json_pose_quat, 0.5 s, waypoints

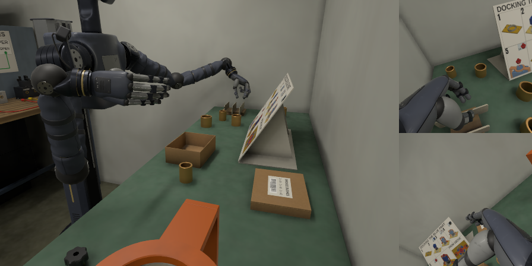R 393 -327 302, 54 84 -10, 84 -54 -5, 96, tips 15 -12 123, 21 106 124, 4 106 125, -13 107 122, -28 104 102. L 621 472 110, -3 -42 -91, -99 11 -2, 22, tips 15 -29 124, 23 -65 126, 6 -66 125, -10 -40 66, -21 -39 60. Base. Camera 620 -928 385, -16 93 -34, 99 17 -1
{"right": {"position": [0.393, -0.327, 0.302], "rotation": [0.337, -0.659, -0.340, -0.581], "gripper": 0.096, "thumb": [0.015, -0.012, 0.123], "index": [0.021, 0.106, 0.124], "middle": [0.004, 0.106, 0.125], "ring": [-0.013, 0.107, 0.122], "little": [-0.028, 0.104, 0.102]}, "left": {"position": [0.621, 0.472, 0.110], "rotation": [0.154, 0.651, -0.728, 0.151], "gripper": 0.022, "thumb": [0.015, -0.029, 0.124], "index": [0.023, -0.065, 0.126], "middle": [0.006, -0.066, 0.125], "ring": [-0.010, -0.040, 0.066], "little": [-0.021, -0.039, 0.060]}, "base": [0.000, 0.000, 0.000]}

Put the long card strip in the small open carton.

{"left": {"position": [0.632, 0.481, 0.089], "rotation": [0.133, 0.635, -0.752, 0.114], "thumb": [0.015, -0.028, 0.124], "ring": [-0.010, -0.040, 0.065]}}
